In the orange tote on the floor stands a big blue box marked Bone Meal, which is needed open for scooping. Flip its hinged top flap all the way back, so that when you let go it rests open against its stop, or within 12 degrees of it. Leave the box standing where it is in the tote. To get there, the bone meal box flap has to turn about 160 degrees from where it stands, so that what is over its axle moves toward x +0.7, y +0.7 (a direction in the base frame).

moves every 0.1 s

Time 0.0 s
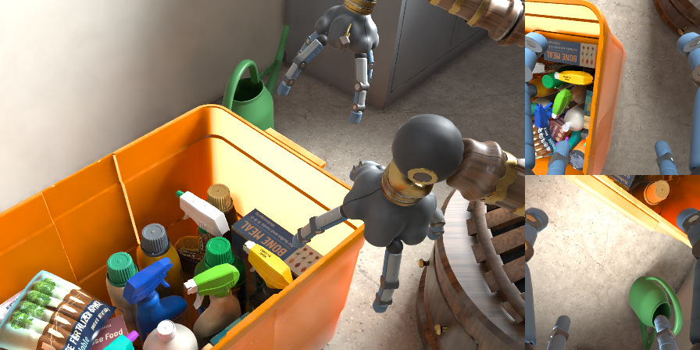C542 R529682518471595489452496587196t500390679i609500679m500609679r391500679e647642501 L538680410490593535599506512195t500610679i610500679m500390679r390500679e644641371

R500499500
Ri503500499r497500499
Ri513500494r487500494 L501499500
Ri523500489r477500489
Ri526500486r474500486
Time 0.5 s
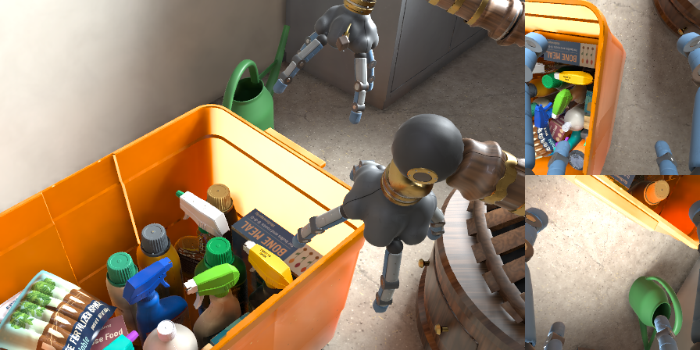C542 R529682518471595489452496587196t500390679i626500672m500609679r374500672e647642501 L538680410490593535599506512195t500610679i610500679m500390679r390500679e644641371

Ri522500486r478500486
Ri515500489r485500489
hold
Ri504500496r496500496
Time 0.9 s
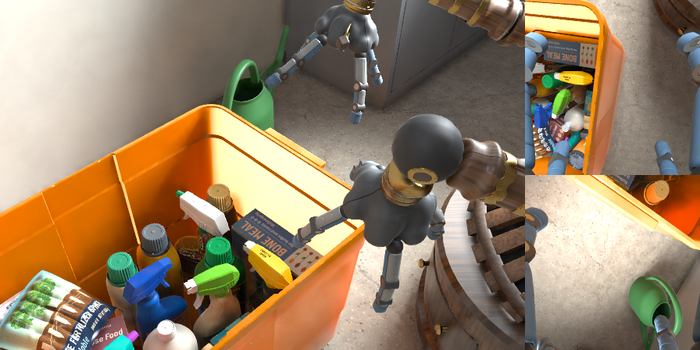C542 R529682518471595489452496587196t500390679i644500659m500609679r356500659e647642501 L538680410491593535599506512195t500610679i610500679m500390679r390500679e644641371

Ri502500498r498500498
R495499493498504500500i503500497r497500497
R487498482495511501500
R478493471492518501500i504500496r496500496
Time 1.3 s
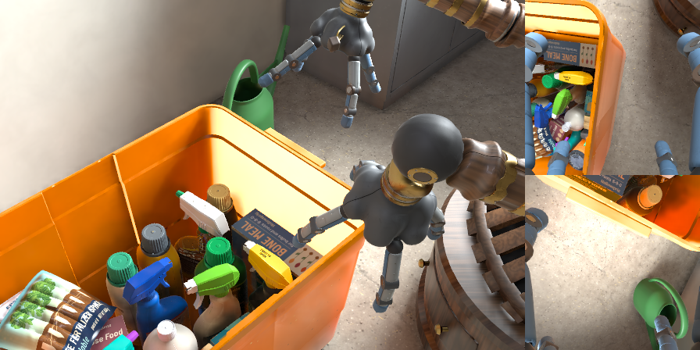C542 R525681512470594487463500593196t500390679i643500660m500609679r357500660e645642501 L538680410491593535599506512195t500610679i610500679m500390679r390500679e644641371

R472486463489523500500
R469479459487525500500
R469475460487526501500r496500496
R470476460486526500500r497500497
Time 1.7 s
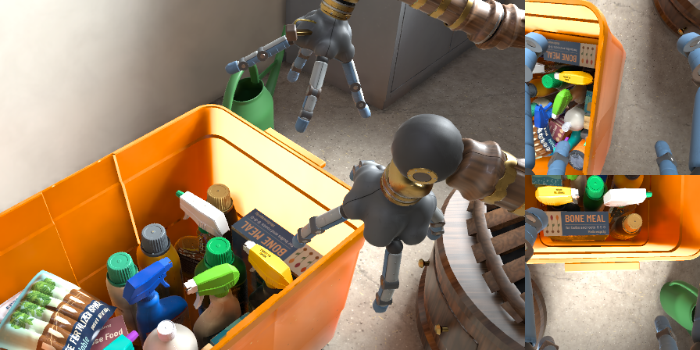C542 R511672494464592483502519598196t500390679i643500660m500609679r357500660e636642501 L538680410491593535599506512195t500610679i610500679m500390679r390500679e644641371

R469478459485525500500
R468486458485525500500
R468498458485525499500
R470514461484524499500r497500497
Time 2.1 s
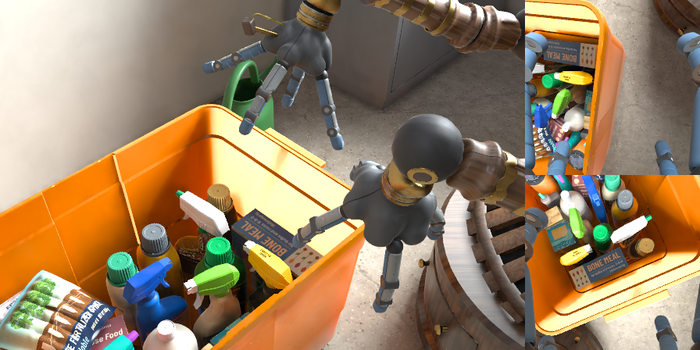C542 R497669474459588478539539583196t500390679i643500660m500609679r358500661e624641501 L538680410490593535599506512195t500610679i610500679m500390679r390500679e644641371

R474530467484524499500
R481540475484523498500
R487543482485521498500r497500497
R492539488487518499500
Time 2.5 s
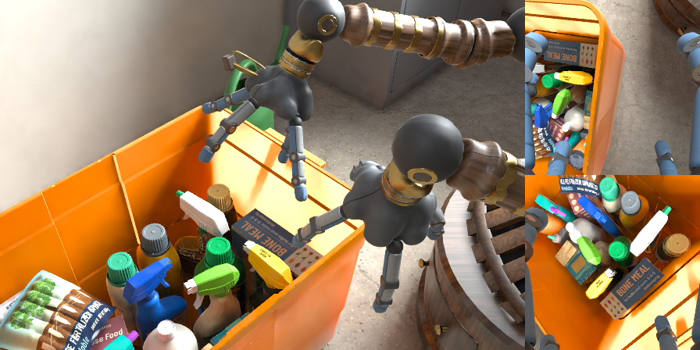C542 R489686463455585473566553554196t500390679i643500660m500609679r359500662e622641500 L538680410490593535599506512195t500610679i610500679m500390679r390500679e644641371

R496532494490513500500r497500497
R499520498494508500500r497500497
R500508500r497500497
Rr497500497
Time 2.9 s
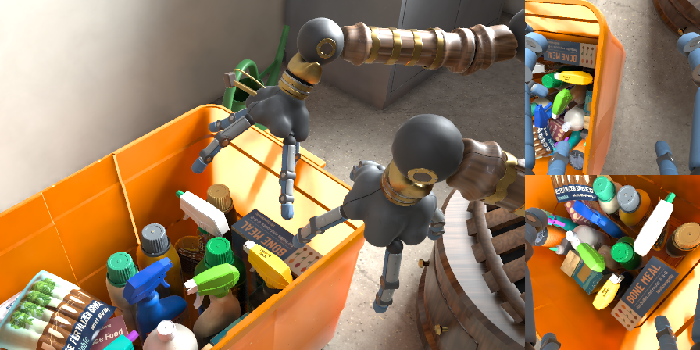C542 R487693462452583471571556543196t500390679i643500660m500609679r361500664e623641500 L538680410491593535599506512195t500610679i610500679m500390679r390500679e644641371

Rr497500497
hold
Rr495500496
hold
R501499501r495500496
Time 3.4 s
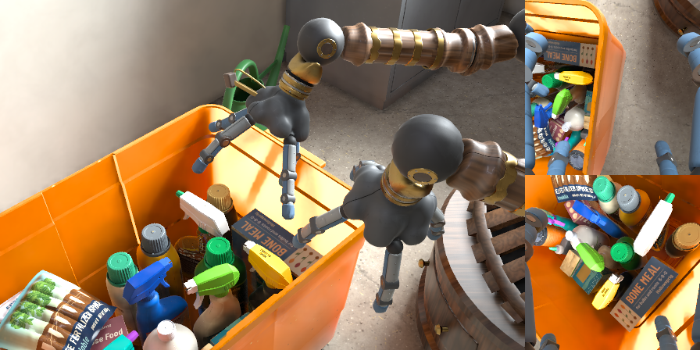C542 R488693462452583471571556543196t500390679i643500660m500609679r359500662e624641500 L538680410491593535599505512195t500610679i610500679m500390679r390500679e644641371

Rr495500496
R501499500r496500496
hold
Rr496500496
R499500497
R492504485
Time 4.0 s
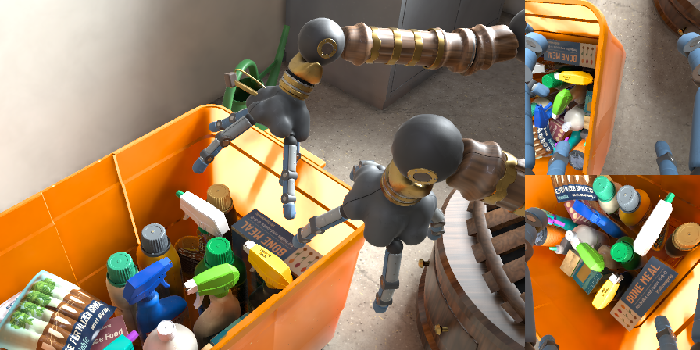C542 R487693462452583471571556543196t500390679i643500660m500609679r358500661e624641500 L538680410491593535599506512195t500610679i610500679m500390679r390500679e644641371

R484508471499500501500
R477511460
R474514454
R473515451500500502500
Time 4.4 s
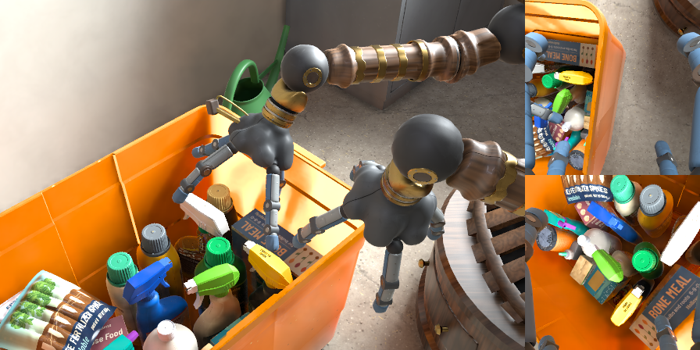C542 R478699445452583471571556543196t500390679i643500660m500609679r357500661e611639497 L538680410491593535599506512195t500610679i610500679m500390679r390500679e644641371

R474515452499500502500
R477517462499500502500
R481519473499500502500
R485516483
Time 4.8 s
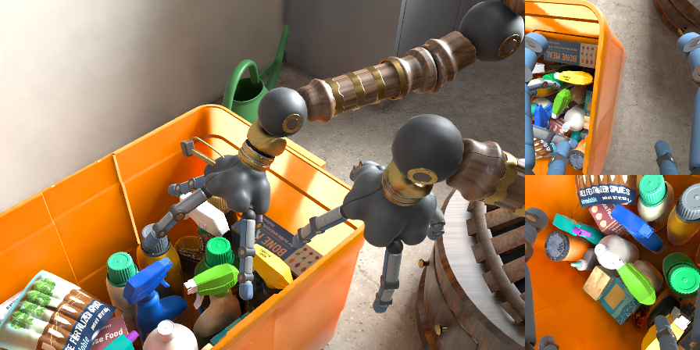C542 R468707428450581470570558542196t500390679i643500660m500609679r357500661e597634491 L538680410491593535599506512195t500610679i610500679m500390679r390500679e644641371

R487510489
R488505491
R489502492
R489499493e487493491
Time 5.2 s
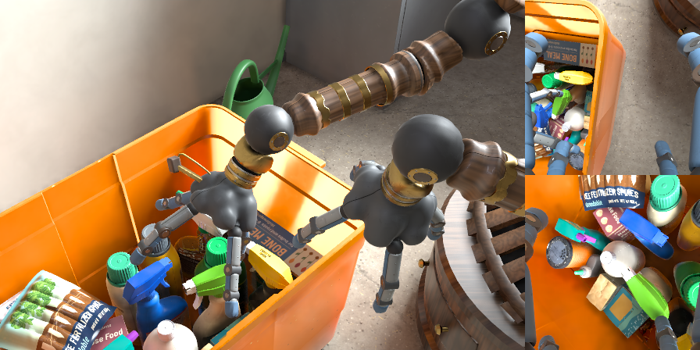C542 R463710423450581470569559542196t500390679i643500660m500610679r357500661e590631488 L538680410490593535599506512195t500610679i610500679m500390679r390500679e644641371

R490499493e488493490
R492501494e490494493
R495499496e494496496
R500491500
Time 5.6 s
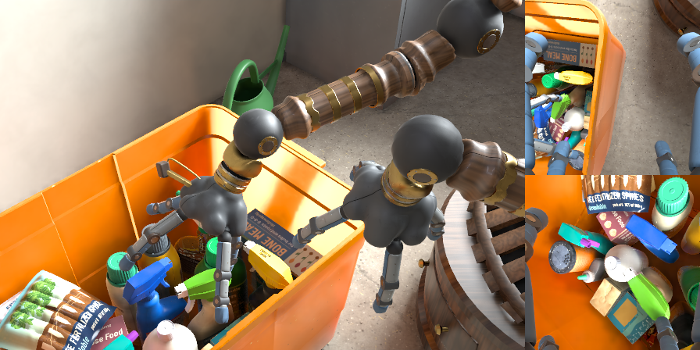C542 R459710420450582470570558542196t500390679i643500660m500612678r357500661e586628485 L538680410491593535599505512195t500610679i610500679m500390679r390500679e644641371

R505484508m500497501
R508480526500500500500m500498501
R508480543
R506489555501500499500
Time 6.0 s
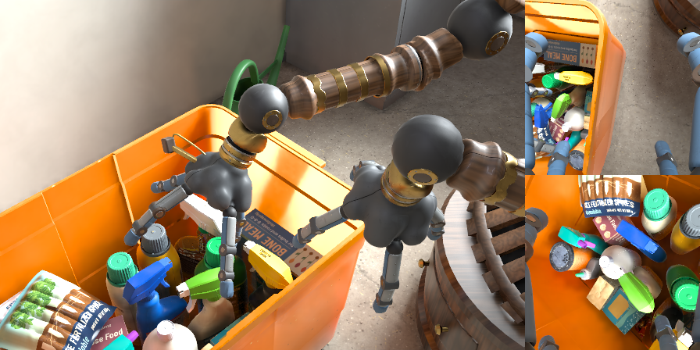C542 R461702431450581470569558542196t500390679i643500660m500609679r357500661e593632490 L538680410491593535599505512195t500610679i610500679m500390679r390500679e644641371

R503499562501500498500
R501506563501500498500r495500496
R500511559501500498500
R499518546r497500497
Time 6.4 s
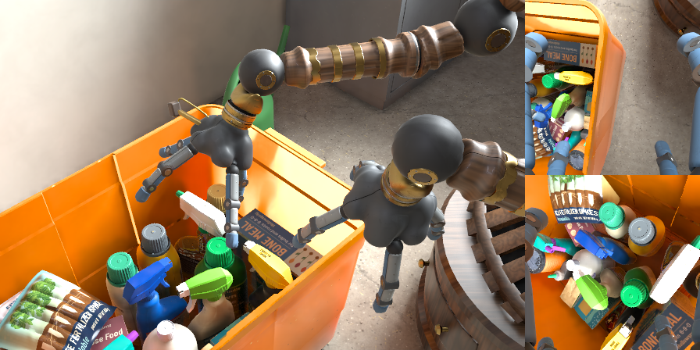C542 R462705458453583471571556543196t500390679i643500660m500609679r354500658e597634497 L538680410491593535599505512195t500610679i610500679m500390679r390500679e644641371

R497525532
R497530516
R497531505501501499500
R499527499
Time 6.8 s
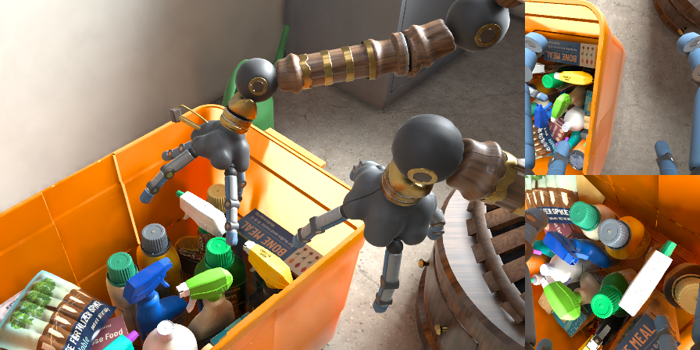C542 R460718466454584471572555543196t500390679i643500660m500609679r354500657e593633499 L538680410490593535599506512195t500610679i610500679m500390679r390500679e644641371

R501521496
R503513495m500501500
R505504494500500501500
R508500494
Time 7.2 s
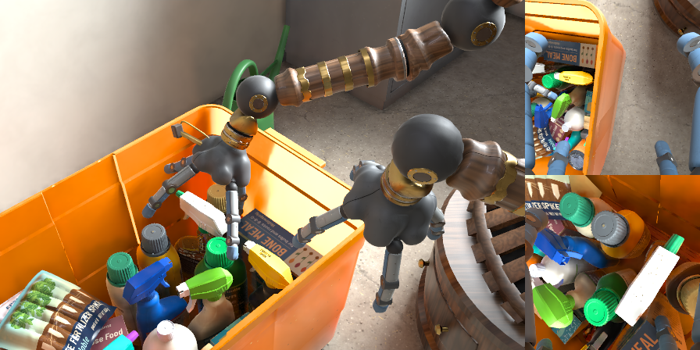C542 R461725464453584472572555543196t500390679i643500660m500610679r354500657e592632498 L538680410491593535599506512195t500610679i610500679m500390679r390500679e644641371

R508499495
R510500498
R512500501m495502499
R512500503m494503498
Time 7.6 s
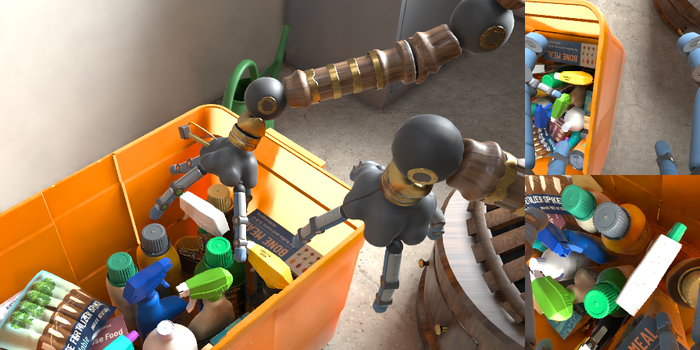C542 R464724464453583472571555544196t500390679i643500660m504606681r354500657e596634498 L538680410491593535599505512195t500610679i610500679m500390679r390500679e644641371

R512500504m493505497
R511500504m493507497
R508500505m492508497
R499499510m493508497
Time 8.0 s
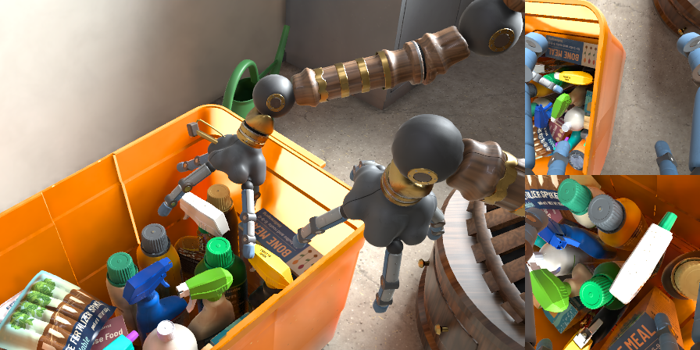C542 R468724466453583472571555544196t500390679i643500660m502606680r354500657e600636499 L538680410491593535599506512195t500610679i610500679m500390679r390500679e644641371

R493494513m493508497
R496480510500501498500m496506497
R508470502501500498500m502499501
R529473491501500497500m504497502
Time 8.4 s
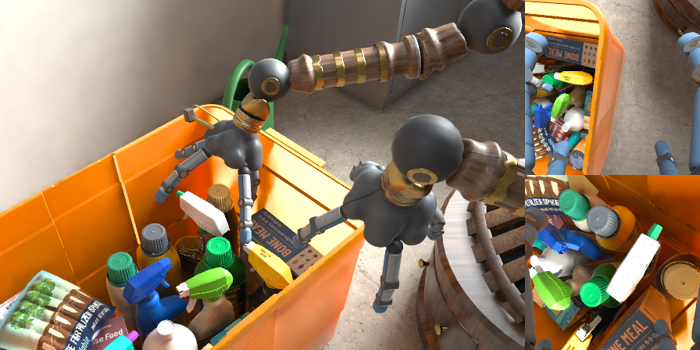C542 R468717470454584472572554544196t500390679i643500660m496614677r354500657e602636499 L538680410491593535599505512195t500610679i610500679m500390679r390500679e644641371

R547482482502500497500m504496502
R555494476502500497500
R551502477501500497500
R530504486
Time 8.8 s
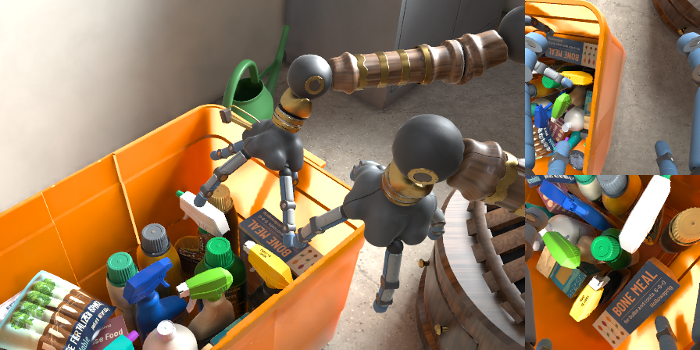C542 R490713462458587475574549545196t500390679i643500660m500610679r354500657e621641499 L538680410491593535599506512195t500610679i610500679m500390679r390500679e644641371

hold
hold
hold
R501514501
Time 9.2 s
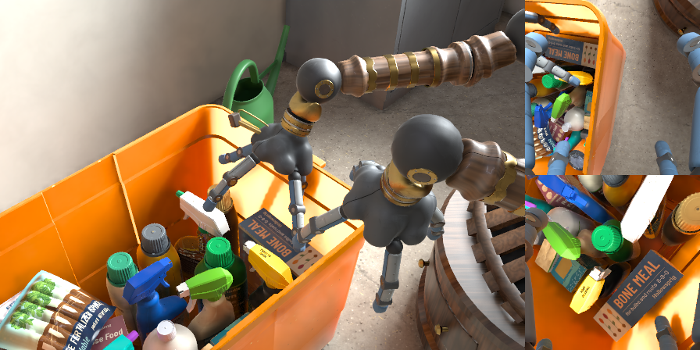C542 R492714461458587475575549545196t500390679i643500660m500610679r354500657e623641499 L538680410491593535599505512195t500610679i610500679m500390679r390500679e644641371

R501528501
R499528500
R498521499
R495511495
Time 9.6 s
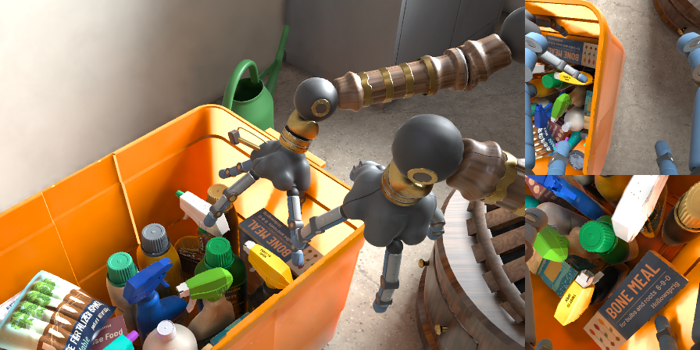C542 R491725461459587474575549545196t500390679i643500660m500610679r354500657e620641499 L538680410491593535599506512195t500610679i610500679m500390679r390500679e644641371

R492503492
R494496494
R497492497m500497501
R499491499m500496502
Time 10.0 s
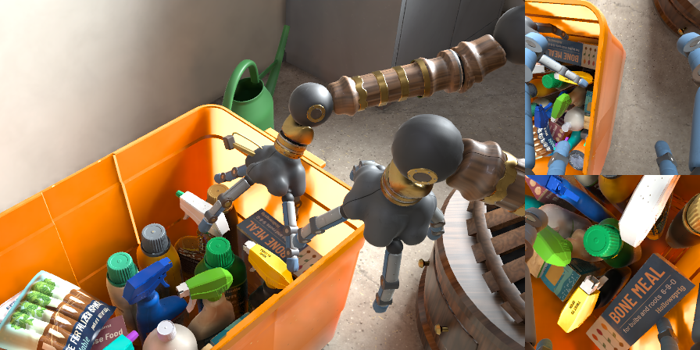C542 R489725458459587475575548546196t500390679i643500660m500613678r354500657e617640498 L538680410491593535599506512195t500610679i610500679m500390679r390500679e644641371

R499489500m499495502
R499487500
R499486499m499494502
R498485498
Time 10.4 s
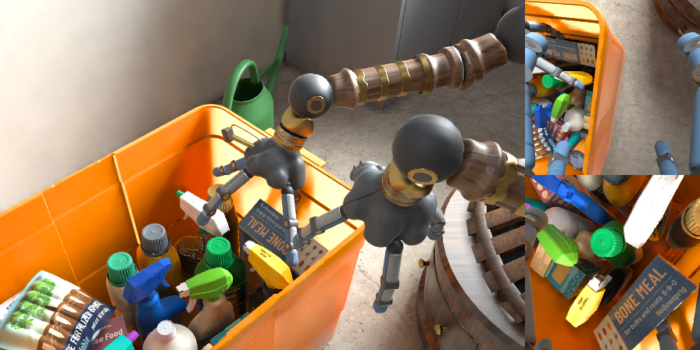C542 R488720458458587475575549546196t500390679i643500660m500609679r354500657e618640498 L538680410491593535599505512195t500610679i610500679m500390679r390500679e644641371

R497484497m500499500
R495484495m500501499
R493483494500500501500m500502499
R492485492499500502500
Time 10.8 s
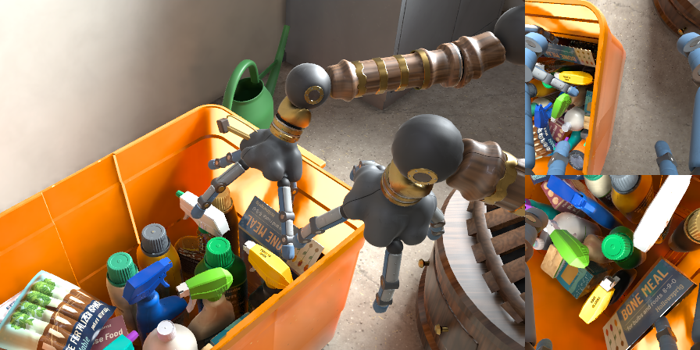C542 R486713456458587475574549545196t500390679i643500660m500609679r354500657e617640498 L538680410491593535599505512195t500610679i610500679m500390679r390500679e644641371

R490488491
R488491489499500502500
R485493487499500502500
R481496483498500503500
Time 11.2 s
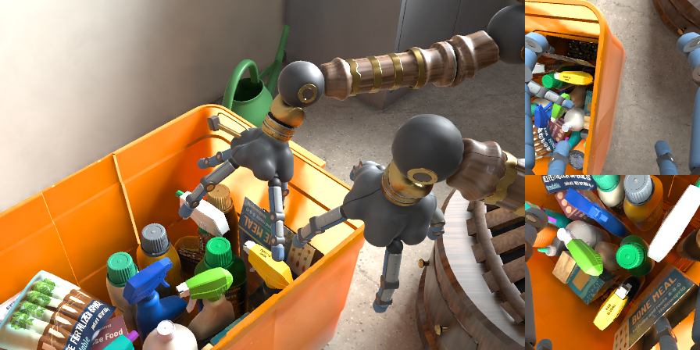C542 R481709451456586473573552545196t500390679i643500660m500610679r354500657e612639496 L538680410491593535599506512195t500610679i610500679m500390679r390500679e644641371

R478498480498500504500
R480501481498500503500
R484503485499500502500
R489505489499500502500e487496500
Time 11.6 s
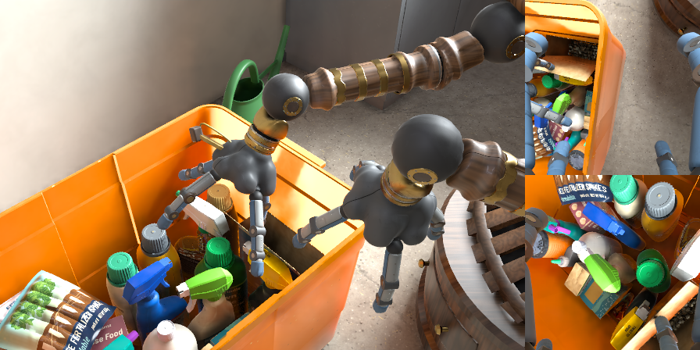C542 R472709442452583471571556543196t500390679i643500660m500610678r354500657e604637494 L538680410491593535599506512195t500610679i610500679m500390679r390500679e644641371

R491506492499500502500
R493507495
R495506495m501499501
R496506496
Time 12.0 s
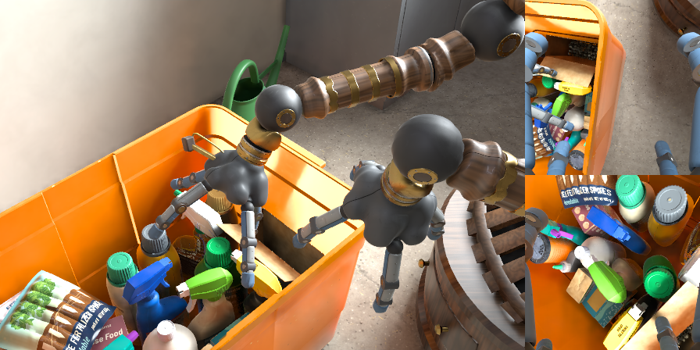C542 R468713439451582471570557543196t500390679i643500660m500611678r354500657e599635493 L538680410491593535599506512195t500610679i610500679m500390679r390500679e644641371

R497505497
R498503498m500498501
hold
R500500499
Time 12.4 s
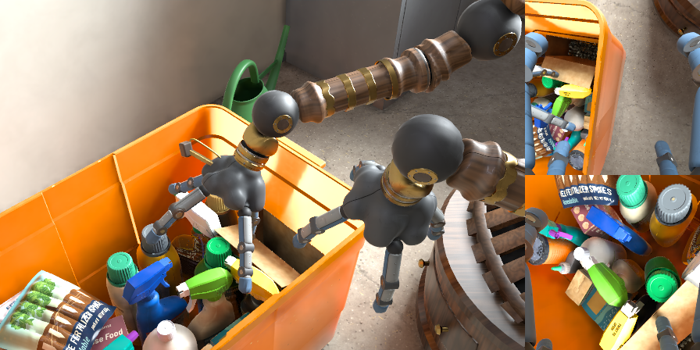C542 R467714438452582471570557543196t500390679i643500660m500611678r354500657e598634493 L538680410491593535599506512195t500610679i610500679m500390679r390500679e644641371

Rm500497501
R500500500m500496501
Rm500496502
R501499501m500496502
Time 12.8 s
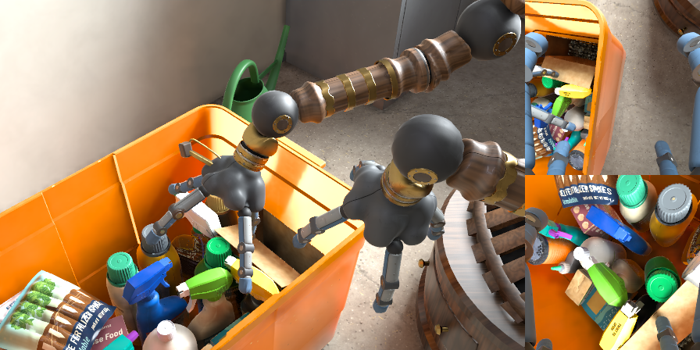C542 R467714438452583471571556543196t500390679i643500660m500611678r354500657e597634493 L538680410491593535599506512195t500610679i610500679m500390679r390500679e644641371

R503492503m500495502
R506482505
R508470506m500500499
R510461508m500502499
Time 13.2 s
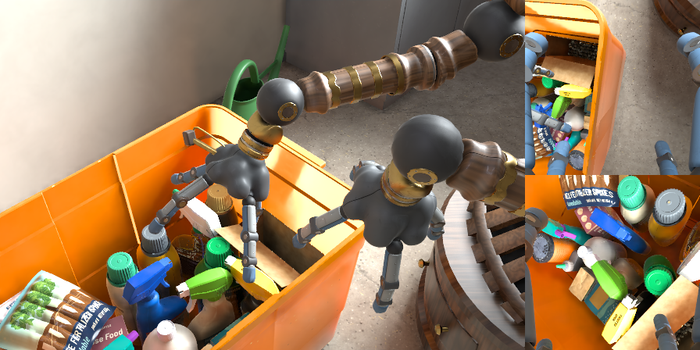C542 R469709440451582471570557543196t500390679i643500660m500607680r354500657e602636494 L538680410491593535599505512195t500610679i610500679m500390679r390500679e644641371

R512454511m500503499
R515450514500500499500
R518451515
R521456515
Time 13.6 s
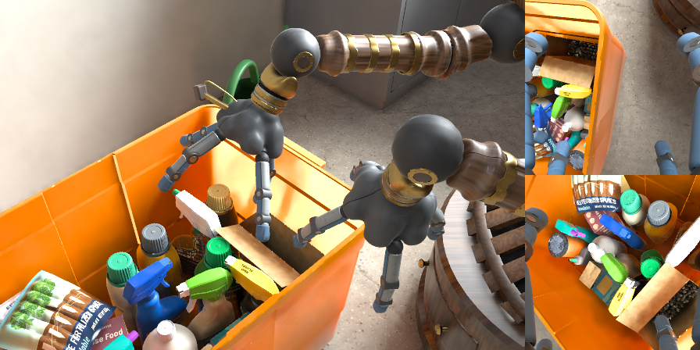C542 R476686446451582471570557543196t500390679i643500660m500610679r354500657e610638496 L538680410491593535599505512195t500610679i610500679m500390679r390500679e644641371

R518467512501500499500
R512479508
R506490504
R502497502
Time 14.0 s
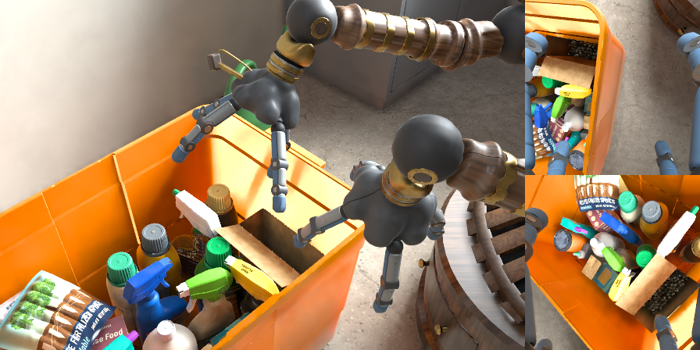C542 R482676450452583471571556543196t500390679i643500660m500610679r354500657e614639497 L538680410491593535599505512195t500610679i610500679m500390679r390500679e644641371

hold
hold
hold
hold
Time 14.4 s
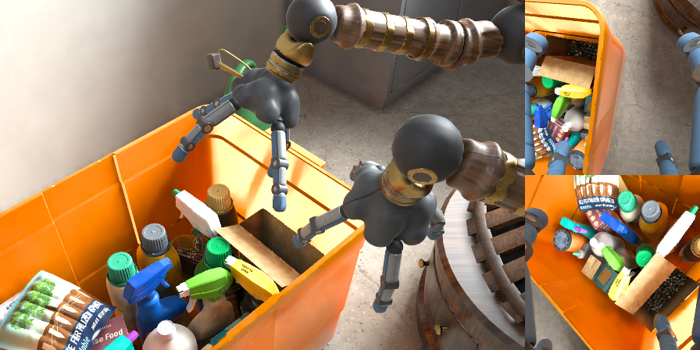C542 R482676450452583471571556543196t500390679i643500660m500610679r354500657e614639497 L538680410491593535599506512195t500610679i610500679m500390679r390500679e644641371

hold
hold
hold
hold
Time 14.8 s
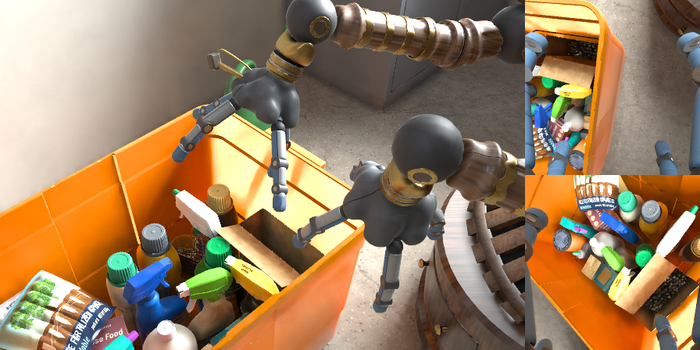C542 R482676450452583471571556543196t500390679i643500660m500610679r354500657e614639497 L538680410491593535599506512195t500610679i610500679m500390679r390500679e644641371

done
